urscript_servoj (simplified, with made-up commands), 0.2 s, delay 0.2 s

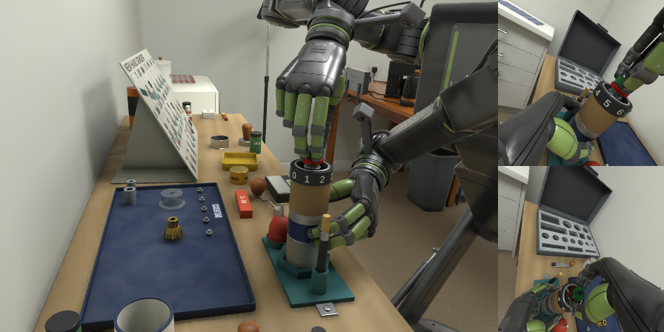R joints 103 22 -94 96 75 -63 48, 520 24 196, 1 0 -100, 84 54 1, 31, tips 14 24 124, 24 70 125, 7 70 125, -10 41 64, -22 40 57. L joints 90 -1 -127 102 32 -109 -144, 519 25 73, 90 -23 -38, -24 -97 0, 47, tips 15 -15 124, 24 -77 125, 7 -78 125, -10 -42 56, -22 -42 51. Torso joints 364. Base. Camera 859 405 350, -49 -80 -35, -86 51 3
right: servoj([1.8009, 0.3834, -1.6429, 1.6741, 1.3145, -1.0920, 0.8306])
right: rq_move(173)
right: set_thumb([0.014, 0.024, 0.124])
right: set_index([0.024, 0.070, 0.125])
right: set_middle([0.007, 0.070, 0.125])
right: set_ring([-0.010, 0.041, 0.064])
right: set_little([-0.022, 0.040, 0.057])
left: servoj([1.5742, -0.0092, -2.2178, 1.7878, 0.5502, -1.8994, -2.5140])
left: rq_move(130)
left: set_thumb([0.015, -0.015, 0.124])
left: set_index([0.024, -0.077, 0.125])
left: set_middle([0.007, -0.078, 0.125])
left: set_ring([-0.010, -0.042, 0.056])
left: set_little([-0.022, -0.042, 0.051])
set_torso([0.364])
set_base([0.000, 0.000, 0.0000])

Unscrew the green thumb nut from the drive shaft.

right: servoj([1.8501, 0.1532, -1.6872, 1.5835, 1.1940, -1.5687, 1.7010])
right: rq_move(174)
right: set_thumb([0.015, 0.024, 0.124])
right: set_ring([-0.010, 0.041, 0.066])
right: set_little([-0.022, 0.040, 0.059])
left: servoj([1.5698, -0.0116, -2.2211, 1.7866, 0.5484, -1.8967, -2.5133])
left: rq_move(169)
left: set_thumb([0.015, -0.047, 0.116])
left: set_index([0.022, -0.059, 0.121])
left: set_middle([0.006, -0.061, 0.121])
left: set_little([-0.021, -0.041, 0.052])
set_torso([0.365])
set_base([0.000, 0.000, -0.0001])
